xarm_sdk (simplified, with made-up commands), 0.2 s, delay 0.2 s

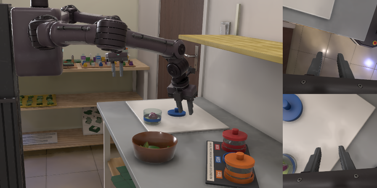R 619 -267 85, 31 23 -92, 64 -77 2, 37. L 439 272 135, 3 -19 -98, -99 -17 1, 31. Base. Camera 95 -1468 490, 26 93 -25, 97 -26 2
right.set_servo_cartesian([618.5, -267.4, 84.6, 178.5, -22.4, 40.5])
right.set_gripper_position(285)
left.set_servo_cartesian([439.2, 272.1, 135.5, 179.6, -10.8, -80.1])
left.set_gripper_position(242)
base.move(0.0, 0.0, 0.0)

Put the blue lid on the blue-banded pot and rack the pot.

right.set_servo_cartesian([628.0, -153.4, 66.2, 179.9, -24.0, 55.6])
left.set_servo_cartesian([439.1, 272.4, 135.2, 179.6, -10.9, -80.1])
base.move(0.1, 0.0, 0.0)
